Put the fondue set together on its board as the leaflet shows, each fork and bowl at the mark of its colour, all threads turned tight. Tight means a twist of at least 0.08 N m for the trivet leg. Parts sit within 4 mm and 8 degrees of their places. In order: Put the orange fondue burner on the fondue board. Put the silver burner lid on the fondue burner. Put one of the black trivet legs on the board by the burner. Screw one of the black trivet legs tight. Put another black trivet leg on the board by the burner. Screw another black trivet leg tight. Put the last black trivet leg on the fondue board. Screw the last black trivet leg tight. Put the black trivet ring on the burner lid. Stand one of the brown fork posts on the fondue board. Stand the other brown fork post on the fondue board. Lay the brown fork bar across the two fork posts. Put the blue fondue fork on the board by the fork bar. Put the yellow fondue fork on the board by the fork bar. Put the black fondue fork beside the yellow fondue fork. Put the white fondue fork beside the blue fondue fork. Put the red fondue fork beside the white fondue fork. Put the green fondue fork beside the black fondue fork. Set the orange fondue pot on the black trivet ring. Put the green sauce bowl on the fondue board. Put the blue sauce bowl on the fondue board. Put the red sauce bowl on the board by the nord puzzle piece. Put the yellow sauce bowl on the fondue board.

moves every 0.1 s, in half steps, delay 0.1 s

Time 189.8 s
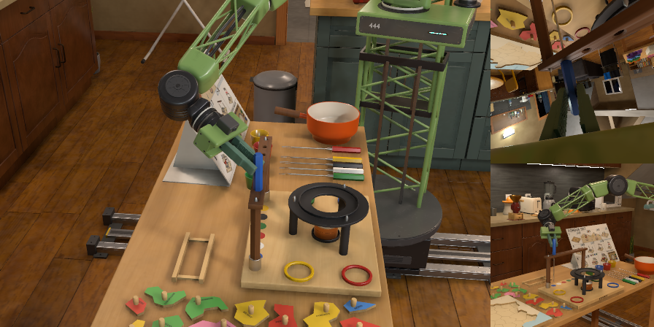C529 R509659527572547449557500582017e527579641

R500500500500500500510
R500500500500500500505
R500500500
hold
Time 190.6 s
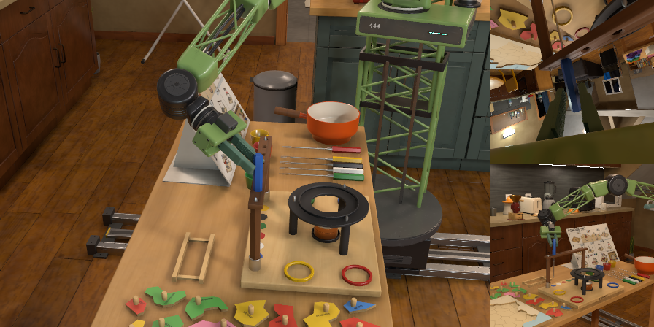C529 R508658528572547449557500582022e527578642

R474474521498498506500
R492468528499490513500
R516466539496480524500
R540474564497466534500
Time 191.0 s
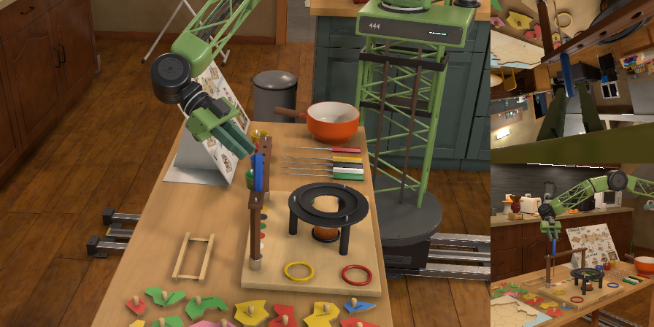C529 R505652534571552452553506585022e525572645

R553488591499454542500
R557506615501444543500
R555518628503436540500
R549528634503430535500
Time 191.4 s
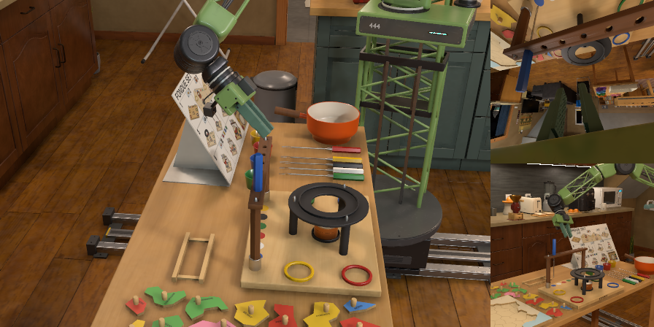C529 R515650551567569472523518596022e533548648

R543530637503426533500
R532530635503424528500
R526526629505424522500
R517524621505422518500
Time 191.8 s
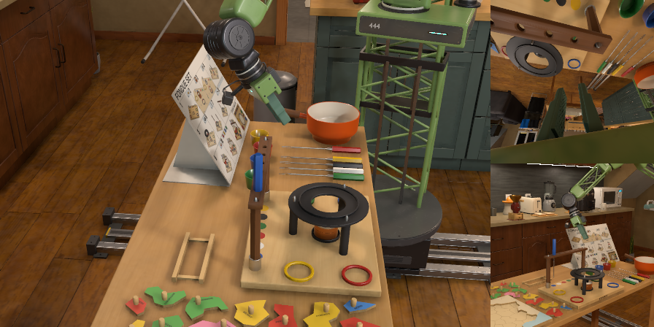C529 R525657584552585508460515590022e542531651

R512520615506420513500
R505516606506420509500
R501516598507422504500
R496512590507422500500
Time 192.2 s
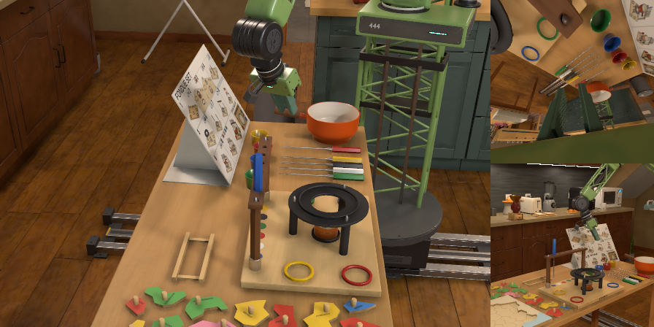C529 R527661608531588535416508553022e550522652

R492510583509420497500
R489508572510420495500
R489506565512422493500
R489504557514424490500
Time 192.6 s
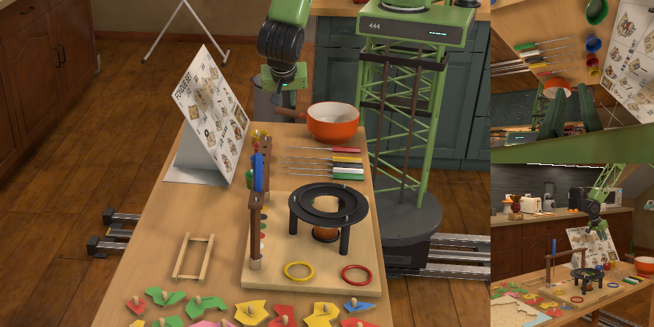C529 R525663625507585552401510497022e555517652

R487504549516424489500
R488506540518424488500
R490504534519424486500
R490506527520426484500
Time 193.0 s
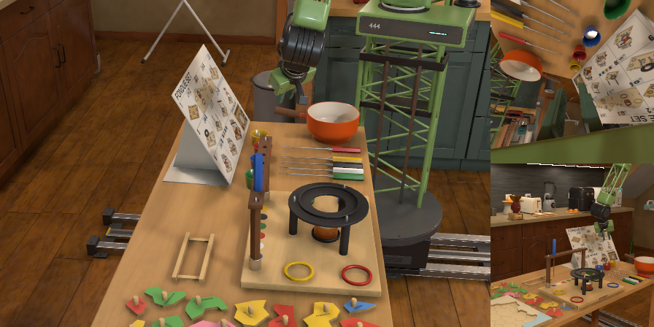C529 R523664635483579559419522446022e561515650

R493506519521428482500
R496508514522428481500
R498508511525428480500
R501510506526430481500
